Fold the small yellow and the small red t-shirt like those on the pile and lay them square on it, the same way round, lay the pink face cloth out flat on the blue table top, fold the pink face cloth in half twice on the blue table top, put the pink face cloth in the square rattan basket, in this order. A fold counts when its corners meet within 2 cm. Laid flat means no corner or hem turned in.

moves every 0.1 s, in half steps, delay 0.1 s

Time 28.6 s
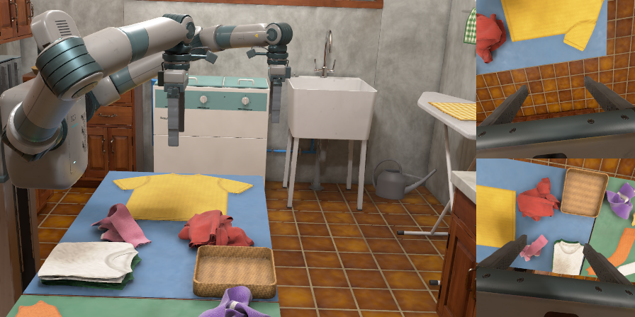C517 R466594585500600500500500400128e421541514 L534602689500600500500500600128e463549735

R498498502 L496498502
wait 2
Re504498500 L498500502e506500497
Le504498500
R496500500e506492497 Le506494501
Re506490497 Le506492501
Re508488497 Le506490503
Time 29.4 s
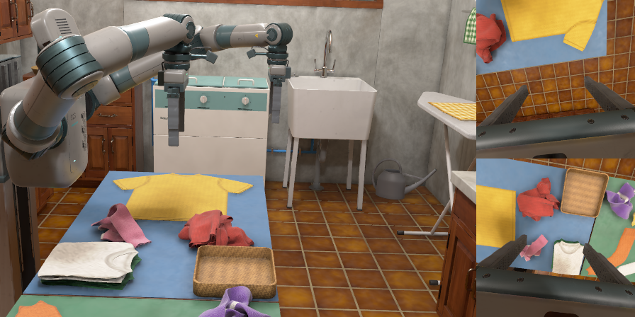C517 R466594584500600500500500400128e421540513 L534603689500600500500500600128e463548735

Re508484497 Le506488503
R498498502e510482497 Le507486505
Re510480497 Le509484505
Re510478495 Le509482507
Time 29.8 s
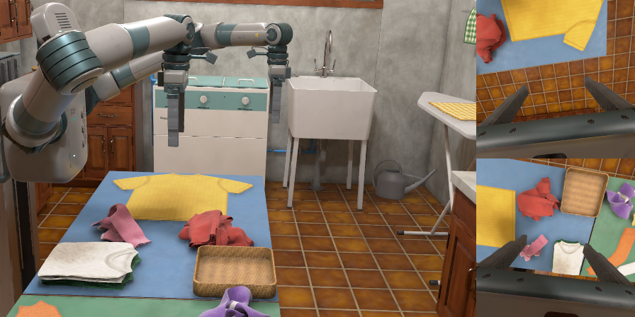C517 R466594584500600500500500400128e422537512 L534603689500600500500500600128e463545736

Re512474495 Le509480507
Re512472495 Le509478507
Re512472495 Le509476507
Re514470495 L496500500e509476507
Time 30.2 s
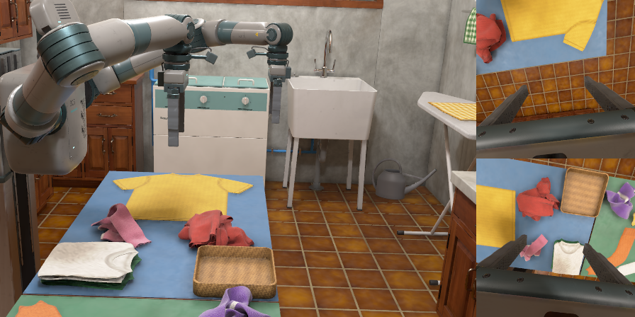C517 R466594584500600500500500400128e423533511 L534603689500600500500500600128e464541738

Re514470495 Le511474507
R498500502e514468495 Le511472507
Re516468494 Le511472505
Re516466496 Le511472505
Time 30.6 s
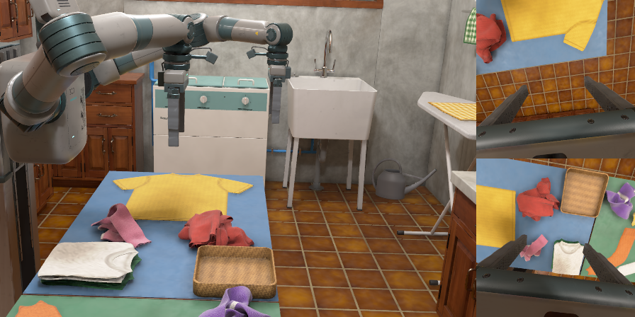C517 R466594584500600500500500400128e424528510 L534603689500600500500500600128e465537740

Re516466496 Le511474505
Re516466496 L498498502e510474503
Re516468496 Le510474503
Re516468498 Le510474501
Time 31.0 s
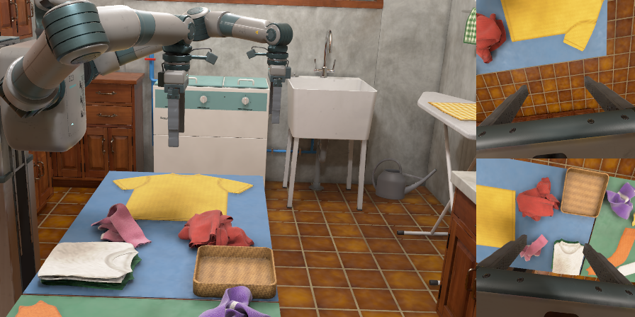C517 R466594584500600500500500400128e426523509 L534603689500600500500500600128e466532742

Re516468498 Le510474501
Re516468498 Le510474501
Re516468498 Le510474499
Re516468500 Le510474499
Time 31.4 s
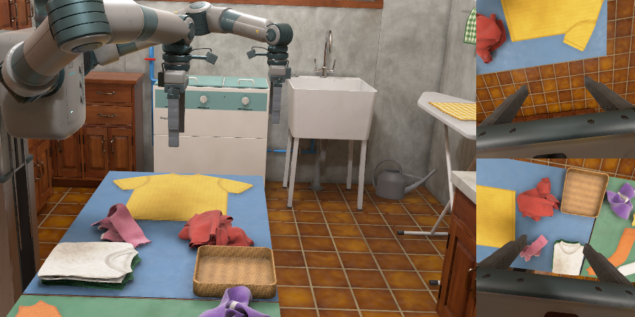C517 R466594585500600500500500400128e428517509 L534603689500600500500500600128e467527742

Re516470500 Le510476499
Re516470500 Le510476497
Re516470502 Le510478497
Re516472502 Le510478497
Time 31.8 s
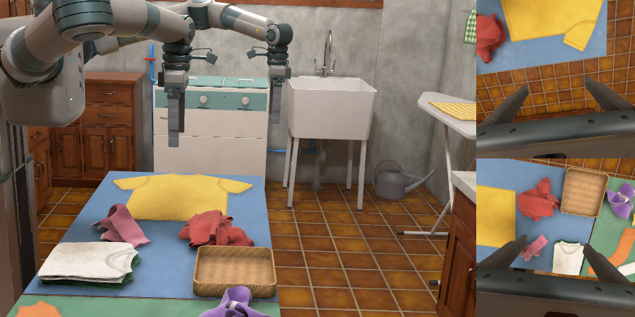C517 R466594585500600500500500400128e430512509 L534603689500600500500500600128e468522743

R498496502e518472502 Le510478495
Re518470502 Le510476495
Re519468504 Le510476495
Re519470504 Le509478493
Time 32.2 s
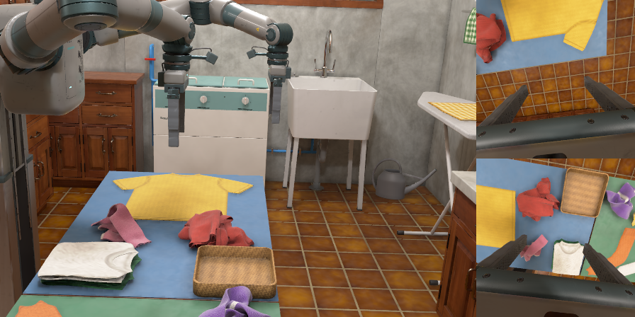C517 R466594584500600500500500400128e433508509 L534603689500600500500500600128e470518743

Re517474504 Le507480493
Re515478505 Le507484493
Re512482503 L498496500e505486493
Re512484503 Le505490493
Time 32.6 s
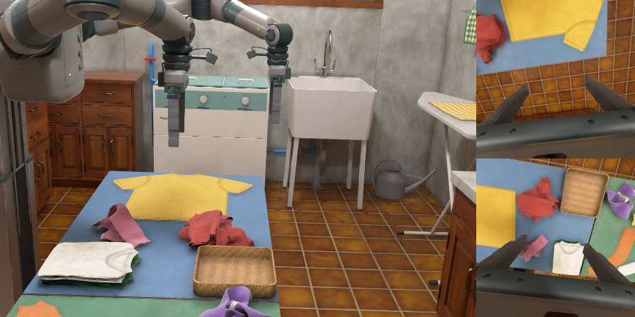C517 R466594585500600500500500400128e435503509 L534603689500600500500500600128e470514743

L496496502
R496496502e508488503 Le505494493
Re508490503 Le503494494
hold
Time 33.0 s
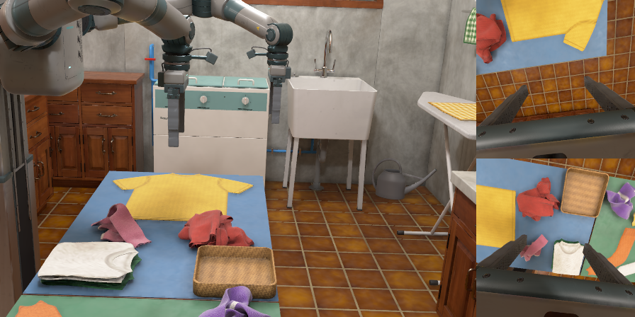C517 R466594585500600500500500400128e436501509 L534603689500600500500500600128e471512743

R498496500
Re504496504 Le503502494
hold
hold
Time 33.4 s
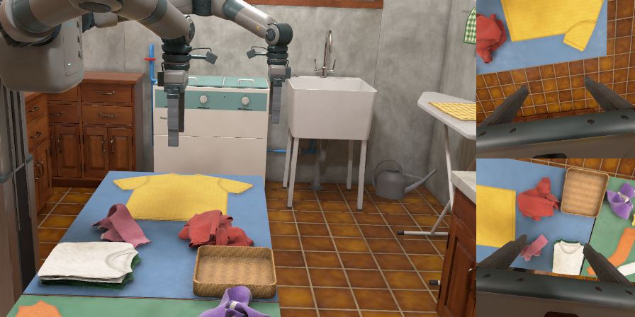C517 R466594584500600500500500400128e437500509 L534603689500600500500500600128e471511742

hold
hold
R499502508500504500500 L496502504500496500500
R501508514500508500492 L493506507500492500492
R509520527500518500500 L489518515500482500500
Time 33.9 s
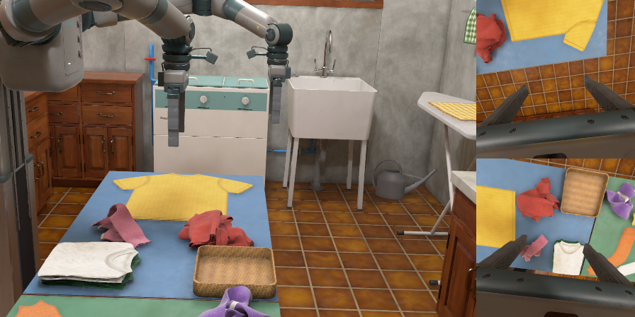C517 R466594585500600500500500400128e437499509 L534603689500600500500500600128e471511742

R514532541500528500486 L486528523500474500493
R522544554500538500500 L483540532500464500500
R524552562500544498492 L480548536500456498492
R527556568500548498500 L476552539500452500500
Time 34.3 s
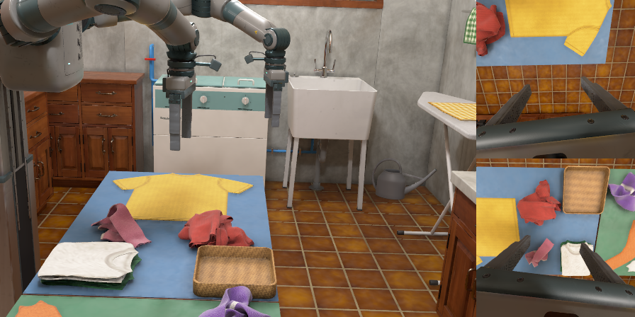C517 R469600591499600500484500401104e443501514 L532608693500600500484500599105e471512745

R525560570500550498492 L476552539500452500492
R527560570500550498500e568534574 L476552539500452500500
R527560570502550500493 L476554539500452500493
R527560570502550500500 L476554539500452500500
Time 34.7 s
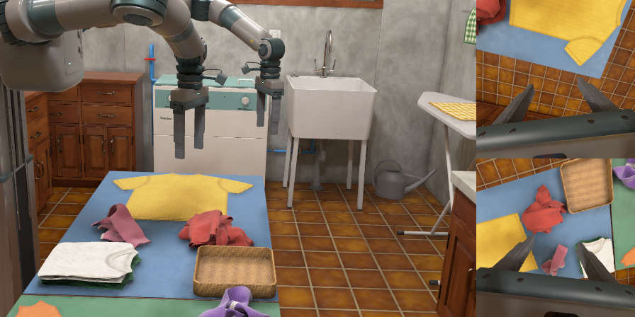C517 R473609601500600499458499409089e454506525 L529616699500600500459500591090e469515750

R527560570502550500492 L476554539500450498492
R527560570500550498500 L476552539500450498500
R527560570500552498492 L476554539500450500493
R527560570500552498500 L476554539500452500500
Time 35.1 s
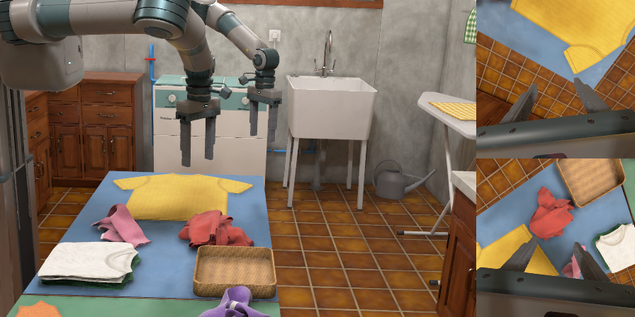C517 R478619612499600500435499424073e462513536 L525625705500600500436500577075e467519754

R529560569502550498492e537550573 L476554539500452500492e493522515
R527560568502550498500 L476554539500452500500e494524517
R527560568502550498492 L476554537500452500493
R527560568500550498500 L476554537500452500500e486542523
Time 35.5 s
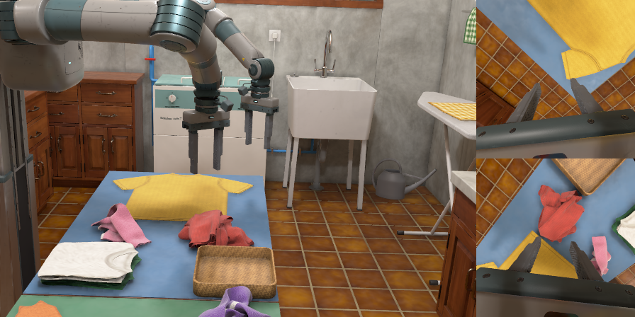C517 R483629623500600500416500445057e469520548 L522634711500600500418500557060e466522757

R527560568500550498493 L476552537500450500492e483548528
R529560567500550498500 L476552539500450498500e483548528
R529560567502550498492 L476554539500450498493
R527562566502552498500 L476554537500452498500
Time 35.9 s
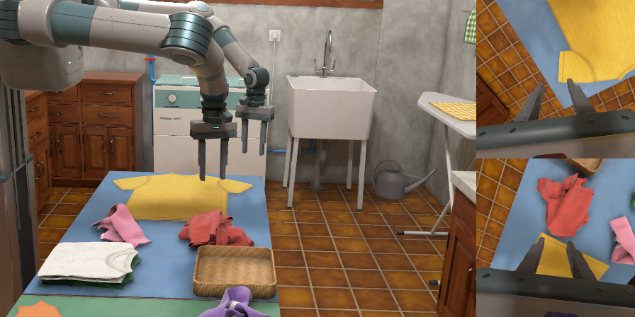C517 R488639634500600499405500470042e473529560 L519643717500600500406500533045e463528762

R524566562502550498500 L478554536500452500495
R521580550502540498500 L477562532500456500500
R516594539502528498500 L483572526500462500500
R508598521 L486578520500474500500
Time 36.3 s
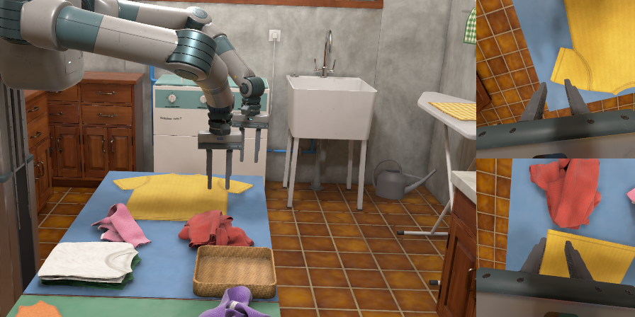C517 R492650643500600500400500495042e475539570 L515652722500600500400500508040e461533765

R503592510500506500497 L493576509
R500572502 L494562503
R498550498 L496546498
R498528498502500498500
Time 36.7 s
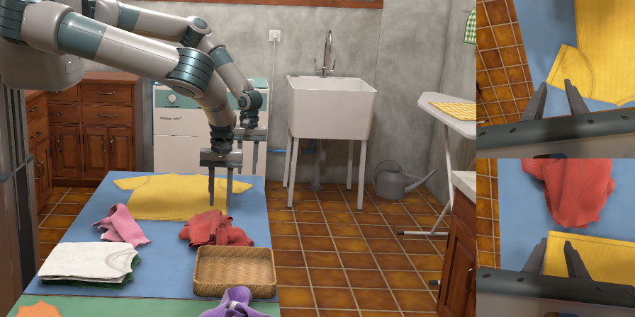C517 R493664645499600499400499500039e473550576 L515664724500600500400500500040e461542764

hold
hold
L498500498
hold
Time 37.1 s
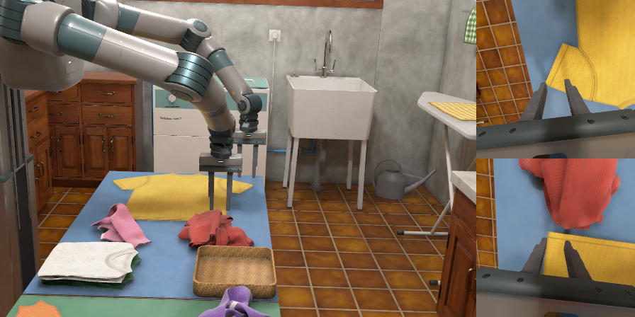C517 R493667645500600500400500500039e473553577 L514667724500600500400500500040e461544763

hold
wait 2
R496496498 L496496498
R496496496 L496494496
hold
